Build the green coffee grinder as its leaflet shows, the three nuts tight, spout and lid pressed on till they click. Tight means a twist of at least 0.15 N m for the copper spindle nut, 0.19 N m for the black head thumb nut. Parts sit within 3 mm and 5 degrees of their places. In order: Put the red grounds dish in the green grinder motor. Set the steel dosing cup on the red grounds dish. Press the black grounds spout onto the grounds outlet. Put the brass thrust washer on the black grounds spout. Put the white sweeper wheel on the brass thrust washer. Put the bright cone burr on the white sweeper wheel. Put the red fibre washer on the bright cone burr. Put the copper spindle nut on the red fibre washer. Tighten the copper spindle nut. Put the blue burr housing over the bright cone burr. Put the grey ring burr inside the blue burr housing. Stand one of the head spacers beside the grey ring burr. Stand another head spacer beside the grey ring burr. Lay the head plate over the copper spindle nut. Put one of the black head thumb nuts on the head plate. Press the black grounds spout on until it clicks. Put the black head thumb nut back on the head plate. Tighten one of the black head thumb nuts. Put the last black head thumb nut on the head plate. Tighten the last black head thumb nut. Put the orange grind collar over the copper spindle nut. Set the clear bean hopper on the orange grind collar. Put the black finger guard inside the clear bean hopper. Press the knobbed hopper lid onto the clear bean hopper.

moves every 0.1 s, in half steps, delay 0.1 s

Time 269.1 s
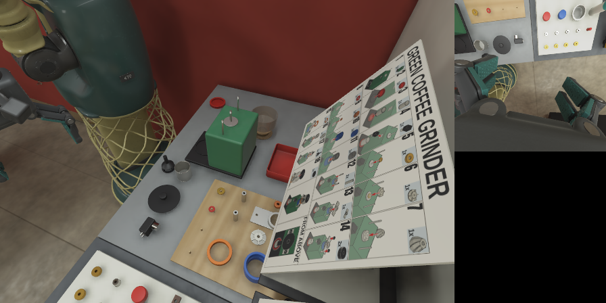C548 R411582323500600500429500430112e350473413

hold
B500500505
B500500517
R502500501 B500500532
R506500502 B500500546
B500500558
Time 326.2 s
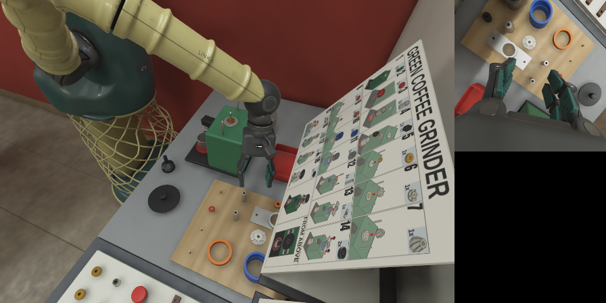C548 R515645346497594467400499505063e421517362

R509574431486504499500e548542500
R508574432486504499500e548544500
R509570438487504500500e546544501
R507560447488504498500e538540500
R504550460491504498500
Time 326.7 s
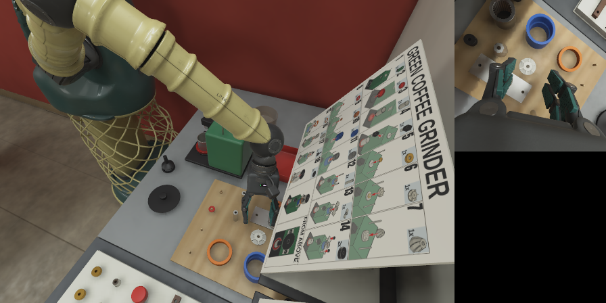C548 R517664328495590457400499509063e433529361

R502536476494502498500
R500524487
R499510494
R498504499
hold
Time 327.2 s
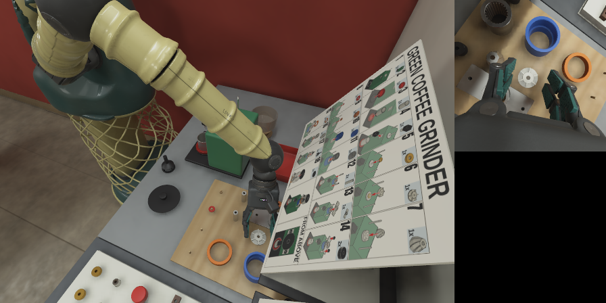C548 R518669324496589455401500510063e436532361

hold
R498510496
R499518492
R500522490
R499520492
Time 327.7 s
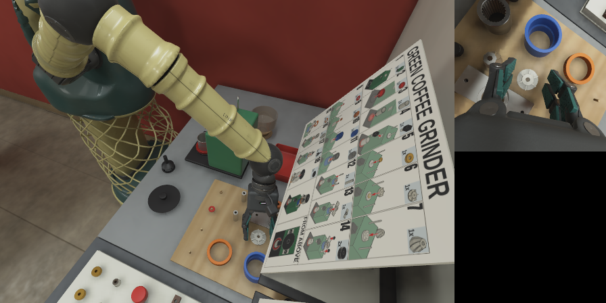C548 R518673323496589455401500510063e437535361

R498516493e503514493
R499512494e501512493
Re501508496
R500502500
hold
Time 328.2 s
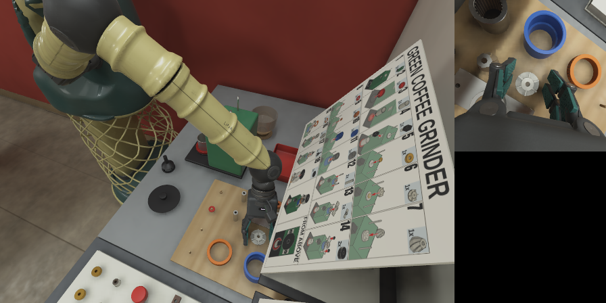C548 R517676321496589455401500510063e438537360

R500498500500500500473
hold
hold
hold
hold
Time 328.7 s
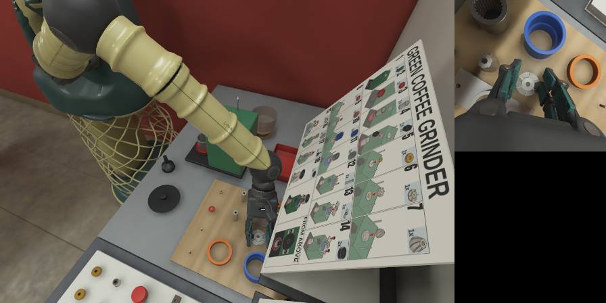C548 R517676321496589455401500510043e438537360

hold
R499500502500500500491
R500492503
R500478503
R499464504
R497460513500502500500
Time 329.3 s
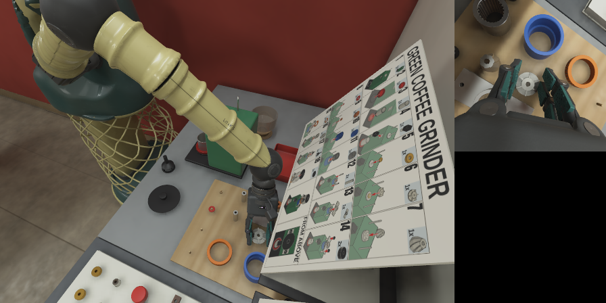C548 R517672321496589455400500510043e436534360

R497454529499504502500e487470513
R494446549499506502500
R492436565500508500500
R488430575502510501500e484446536
R490428579502510501500e482448535
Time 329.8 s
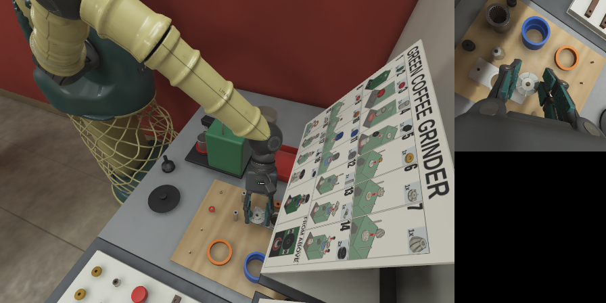C548 R515656335493589455401501516043e432522368

R492430578502510501500e481448536
R489432578500508500500e483450540
R488432582499508502500e482452542
R489432584500508503500
R489434584502508501500
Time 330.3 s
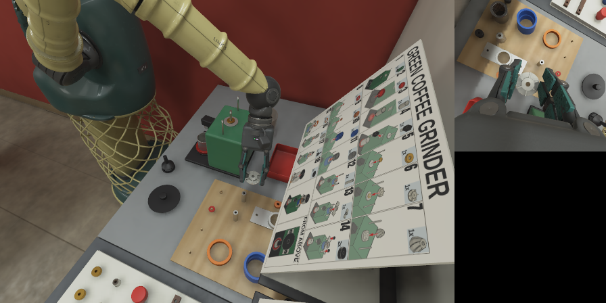C548 R513638357490589455403501523043e427508379

R488436585502508501500e479458542
R487434584502508501500e479462539
R484436584502508501500e477460541
R477440584502510501500e476460542
R468448585502510501500e473462543
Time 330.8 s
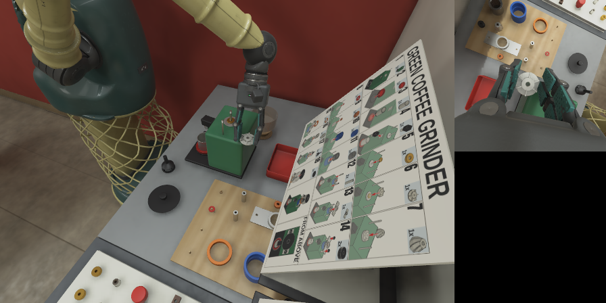C548 R508620380487589456405501530043e421496391

R458454581500512500500e469464539
R454464571500512500500e470468535
R458474559502510501500e475476528
R472492542502508501500e488486518
R485510522
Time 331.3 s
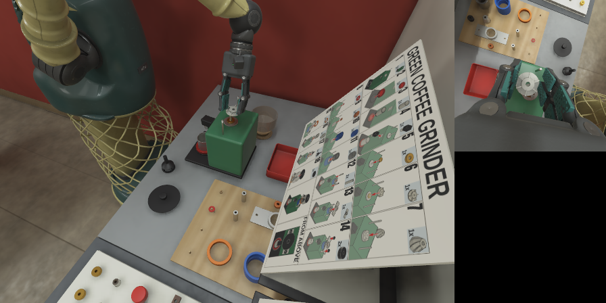C548 R498612397483589458408501539043e414488400

R495516509
hold
hold
hold
R500500500
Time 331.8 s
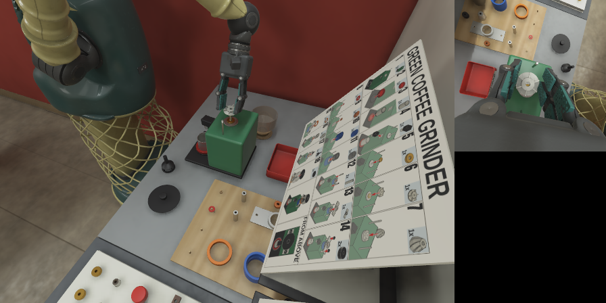C548 R497614398483589458408501539043e415488401

hold
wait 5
R499500504
R500502510
R500502513
R500502513
